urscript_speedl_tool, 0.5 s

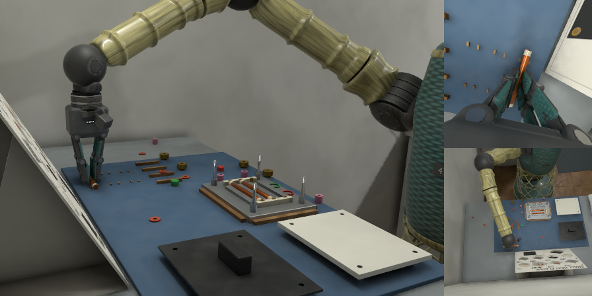R -280 313 984, 0 100 0, -89 0 -46, 11. Base. Camera 342, 1 24 97, 100 -3 0

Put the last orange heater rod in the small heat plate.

speedl(in_tool([0.018, -0.020, -0.104, 0.00, 0.00, 0.00]), a=5)
rq_move(240)
set_base([0.000, 0.000, 0.000])
